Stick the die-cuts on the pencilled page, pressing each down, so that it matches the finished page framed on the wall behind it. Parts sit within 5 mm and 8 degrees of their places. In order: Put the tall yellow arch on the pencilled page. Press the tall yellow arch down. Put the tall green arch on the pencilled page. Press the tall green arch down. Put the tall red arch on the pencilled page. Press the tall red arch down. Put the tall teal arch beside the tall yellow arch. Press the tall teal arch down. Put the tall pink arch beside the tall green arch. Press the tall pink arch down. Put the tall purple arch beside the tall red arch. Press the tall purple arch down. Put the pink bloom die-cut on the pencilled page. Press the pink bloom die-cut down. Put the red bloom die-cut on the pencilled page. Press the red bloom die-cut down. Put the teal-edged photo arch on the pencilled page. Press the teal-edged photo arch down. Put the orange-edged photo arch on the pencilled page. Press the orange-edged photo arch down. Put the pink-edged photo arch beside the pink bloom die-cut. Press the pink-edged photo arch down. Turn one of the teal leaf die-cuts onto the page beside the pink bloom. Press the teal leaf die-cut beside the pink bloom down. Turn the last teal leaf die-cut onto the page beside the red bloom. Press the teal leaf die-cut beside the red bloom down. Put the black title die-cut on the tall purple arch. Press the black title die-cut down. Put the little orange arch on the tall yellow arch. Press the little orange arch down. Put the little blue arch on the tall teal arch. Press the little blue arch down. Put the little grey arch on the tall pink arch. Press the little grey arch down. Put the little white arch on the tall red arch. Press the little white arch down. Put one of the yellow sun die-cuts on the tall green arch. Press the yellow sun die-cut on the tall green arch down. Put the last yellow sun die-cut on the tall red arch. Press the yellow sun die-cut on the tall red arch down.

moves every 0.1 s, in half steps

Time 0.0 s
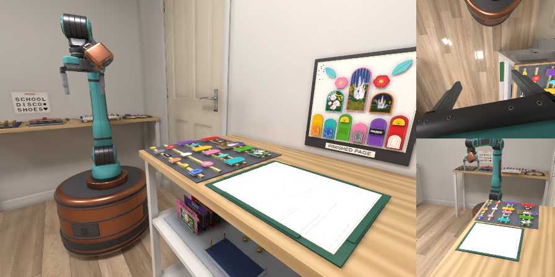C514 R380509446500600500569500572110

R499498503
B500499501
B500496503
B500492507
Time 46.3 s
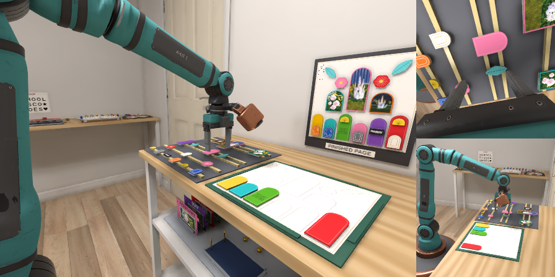C514 R509559427500600499579500561086

R469510613
R474510591
R484508556
hold
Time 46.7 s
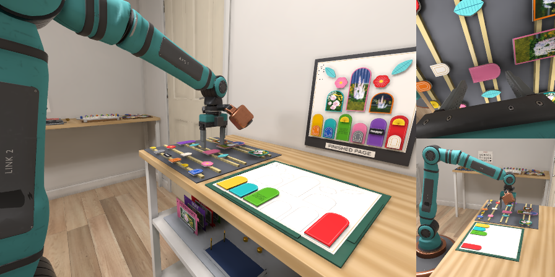C514 R505561444500600499579500561086

R495500507
hold
hold
R499516498
R499530498
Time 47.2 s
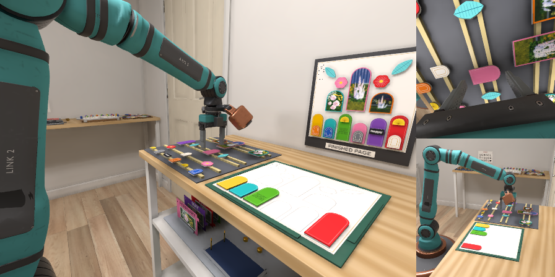C514 R504561445500600500579500561086

R499538498
R497530499
hold
R497504499
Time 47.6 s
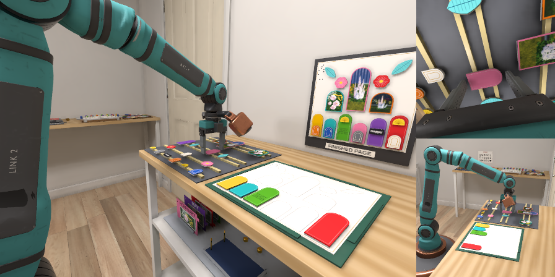C514 R504567445500600500579500561086

hold
R499498498502500499483
hold
hold
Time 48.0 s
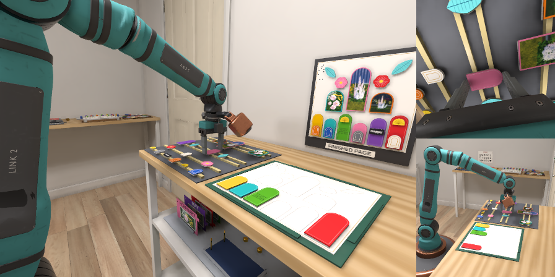C514 R504567444500600500579500561073

hold
hold
R497496499500498500495
hold
hold
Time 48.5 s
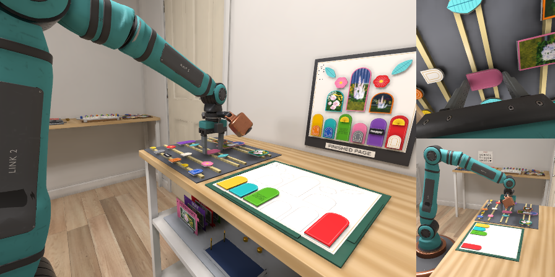C514 R504567445500600500579500561073

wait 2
R497486499
R499474494
R507468473
R517470446
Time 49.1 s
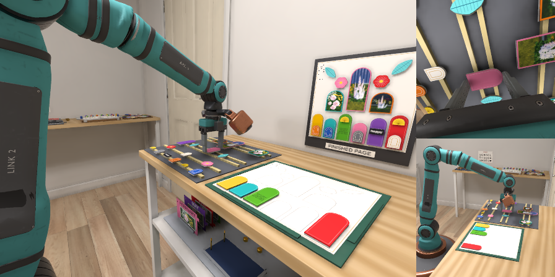C514 R504564444500600500579500562073

R529474414
R537478388
R541480375
R542482369
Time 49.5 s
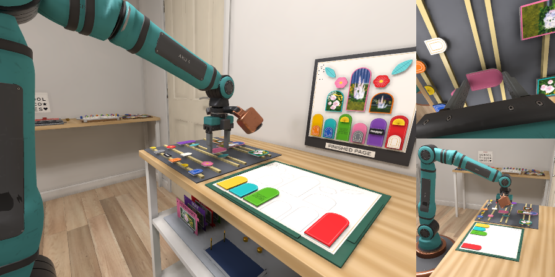C514 R510561428500600501579500562073

R542486369
R544488368
R544492368
R544494368
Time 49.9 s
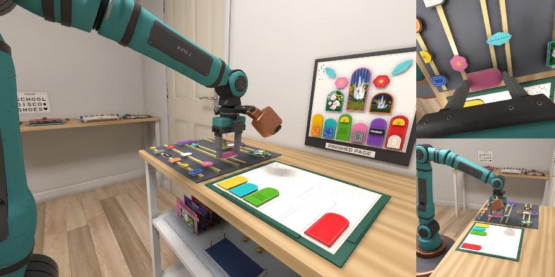C514 R516559410499600501579500562073

R544496368
R544498368
R544500368
R544504368
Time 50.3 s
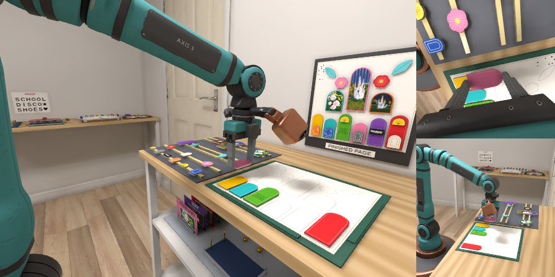C514 R525559386499600501579500562073

R544506368
R544508368
R543512366
R542514369
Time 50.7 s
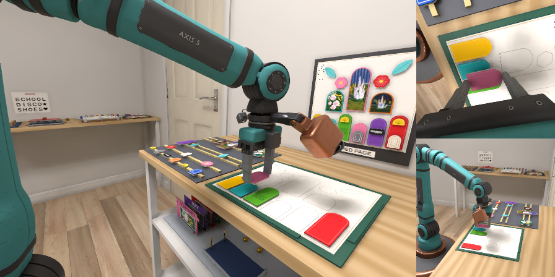C514 R532561365500600501579500562073

R538516386
R532516408
R520512442
hold
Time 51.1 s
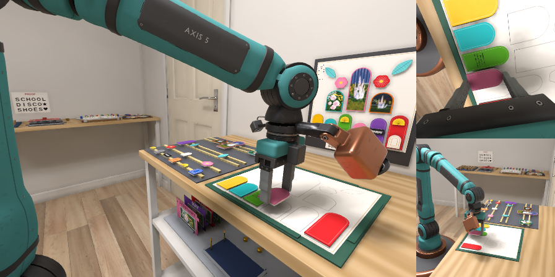C514 R538564348500600501579500562073

R501500490
hold
hold
R499508498
R499520498
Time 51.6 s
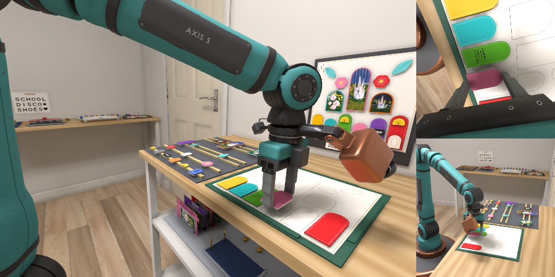C514 R538564347500600500579500562073

R499526498
R499524498
R499514498
R499506498499500498510
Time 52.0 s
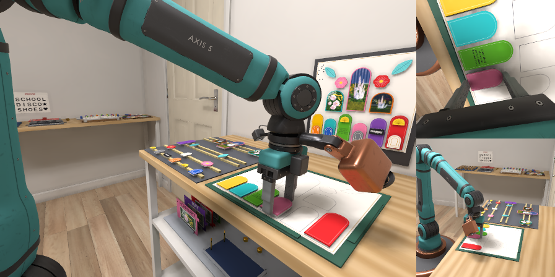C514 R538568347500600500579500562073

R499500498499500498507
R497496499
R497488499
R497482499
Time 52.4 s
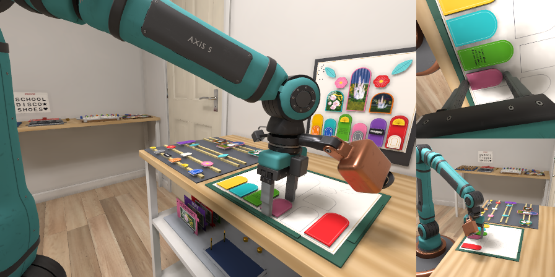C514 R538568347500600500579500562080

R497482499
R497486499500500500460
R499494498500500500460
R499498498500500500478
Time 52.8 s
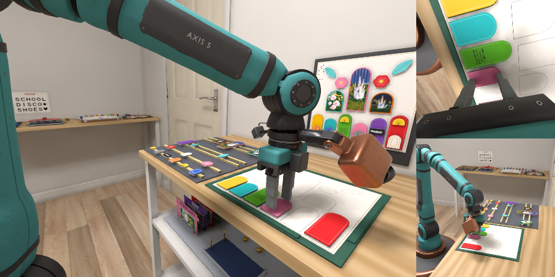C514 R538566347500600500579500562040

R499504498
R497506499
R497510499
R497510499
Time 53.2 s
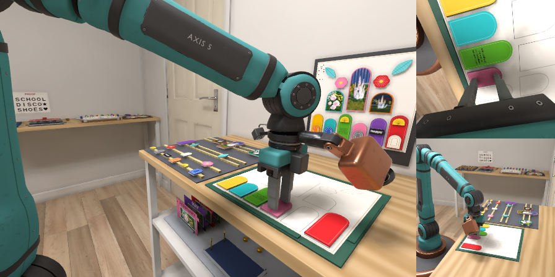C514 R538567347500600500579500562037

R497508499
hold
hold
R497488499
R497476502
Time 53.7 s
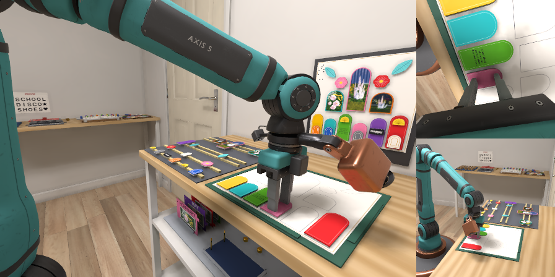C514 R538568347500600500579500562037

R486470524
R474470550500500500540
R456478583500500500540
R447480607500500500540
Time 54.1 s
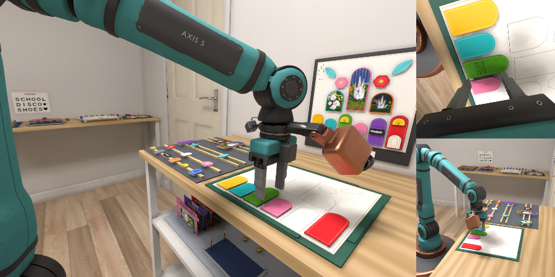C514 R535564354500600499579500561066

R440482620502500499540
R439482626503500501523
R439484626
R438486628
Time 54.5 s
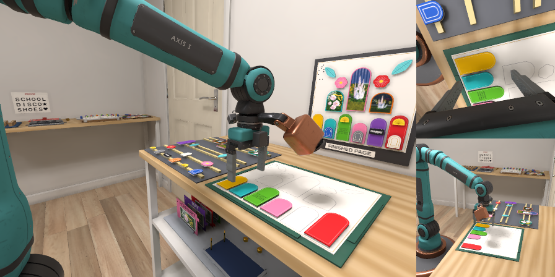C514 R524561376500600500579500561108

R438488628
R438488628
R437488627500500500500
R437490627
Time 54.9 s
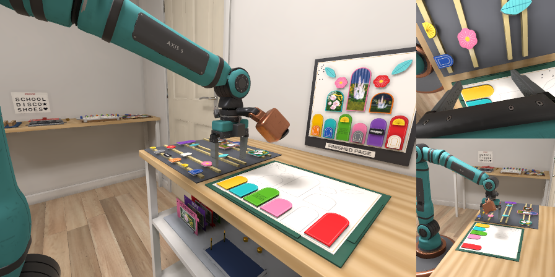C514 R515560397501600499579500561108

R438492628
R438492628
R438494628
R438494628
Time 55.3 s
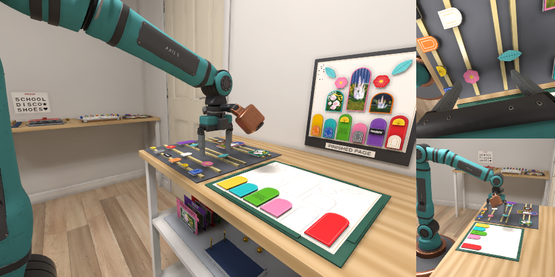C514 R505559418501600499579500561108

R438496628
R438496628
R438496628
R437498627
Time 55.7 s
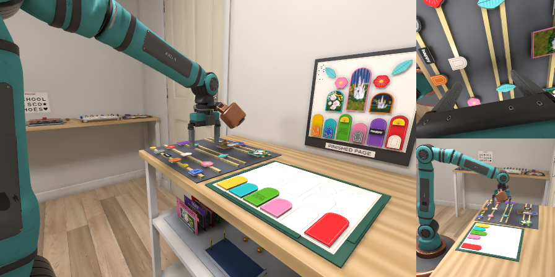C514 R496559436501600499579500561108

R438500628
R438500628
R438502628
R438502628
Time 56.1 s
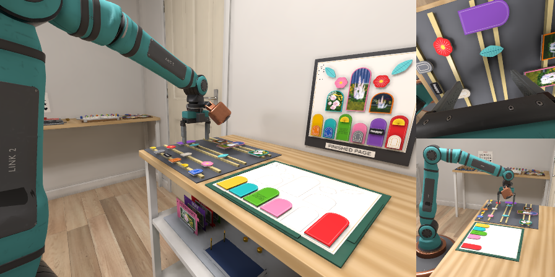C514 R485559459501600499579500561108

R438504628
R441506625
R448508609
R458508587
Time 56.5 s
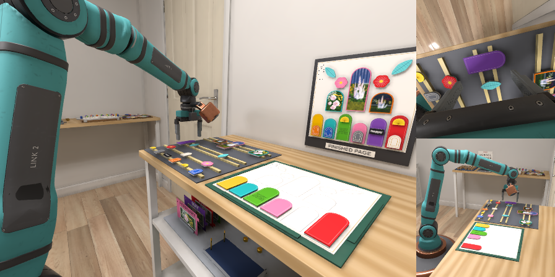C514 R476560479501600499579500561108

R471504554
hold
R495498507
hold
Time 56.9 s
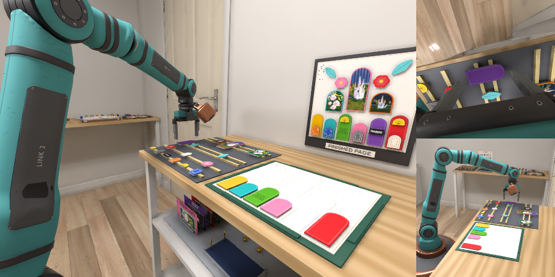C514 R473561484500600499579500561108

hold
hold
R499514498
R501530497
R501538497
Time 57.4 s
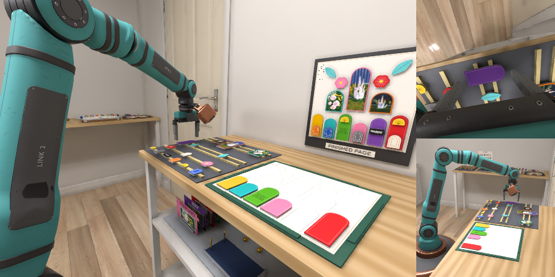C514 R473563484500600500579500561108

R501530497
R499516498
hold
hold
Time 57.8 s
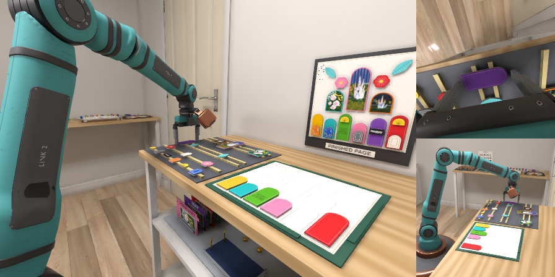C514 R474567484500600500579500561108

R499498498500502500483
hold
hold
hold
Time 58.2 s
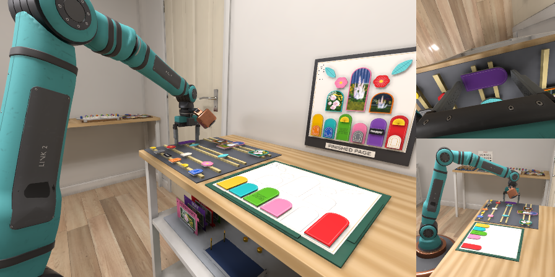C514 R474567484500600500579500561108

hold
R500498500
hold
R499498498502500499495
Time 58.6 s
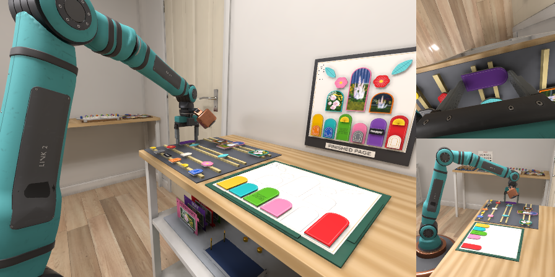C514 R474567484500600500579500561095

hold
hold
hold
R499486498
R501474495
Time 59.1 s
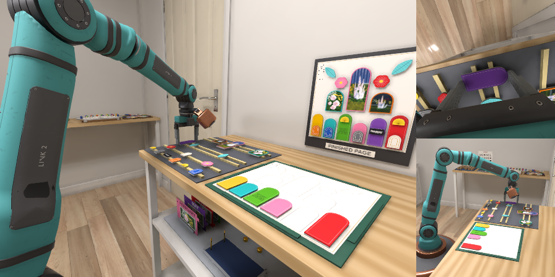C514 R474567484500600500579500561095

R511468475
R525472448
R541478416
R553482393
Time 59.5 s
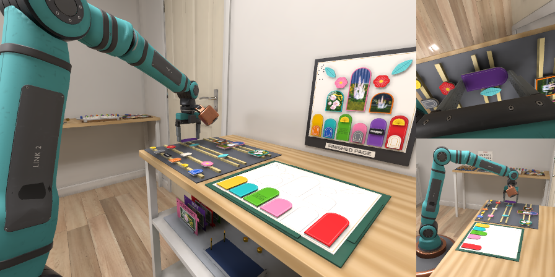C514 R476563480500600500579500561095

R560484380
R561486374
R563488373
R562490372
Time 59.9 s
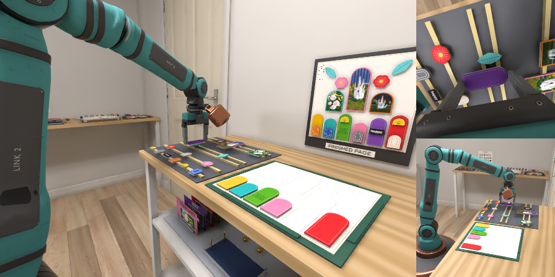C514 R487561458500600501579500561095

R563488373
R563490373
R563492373
R563492373
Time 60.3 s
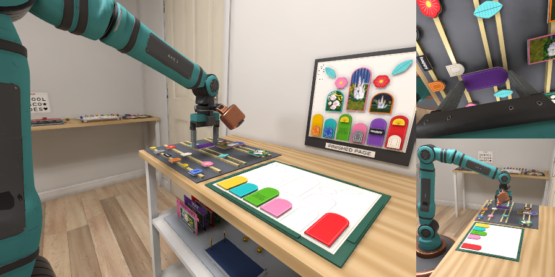C514 R496560440500600501579500561095

R563494373
R563494373
R563496373
R562498372
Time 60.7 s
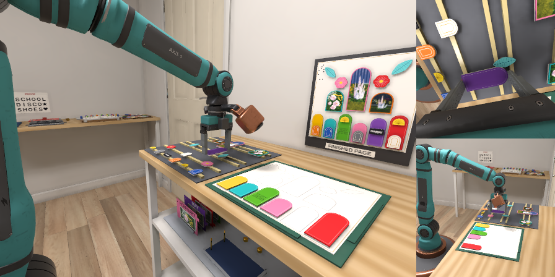C514 R508559417500600501579500561095

R562498372
R562498372
R563500373497498499500
R563502373
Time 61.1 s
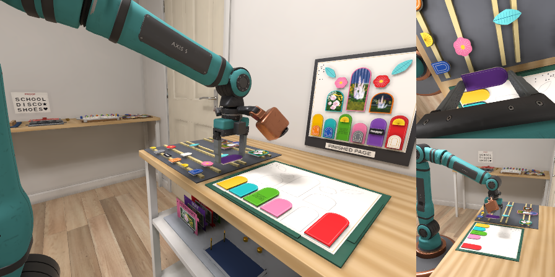C514 R518559397500600501579499561095

R563502373
R563502373
R563504373
R563504373
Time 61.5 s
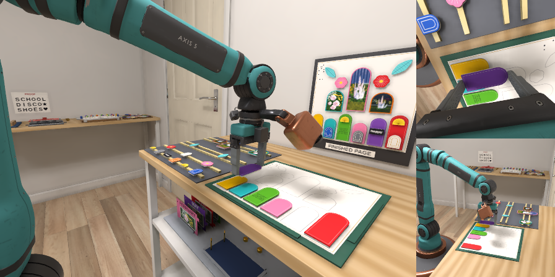C514 R529560376500600501579500561095

R563508373
R565508372
R565510372
R562510376
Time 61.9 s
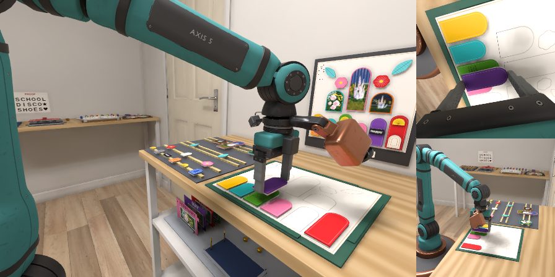C514 R539561356500600501579500561095

R554512390
R543512410
R527508443
hold
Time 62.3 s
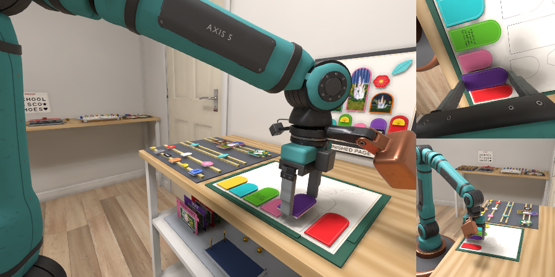C514 R547563341500600500579500561095

R504498491500500500500
hold
hold
hold
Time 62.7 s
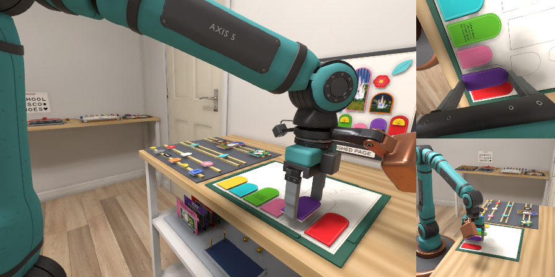C514 R548564339500600500579500561095

R499510498
R499522498
R498528497
R499524498
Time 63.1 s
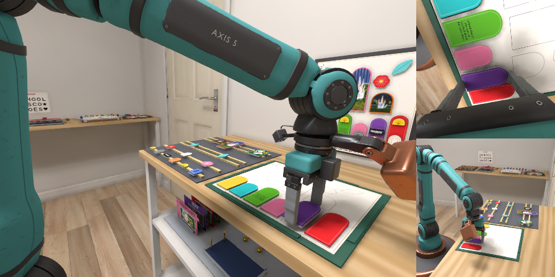C514 R548567339500600500579500561095

R496514498
R497504499500500500510
R497500499500500500507
hold
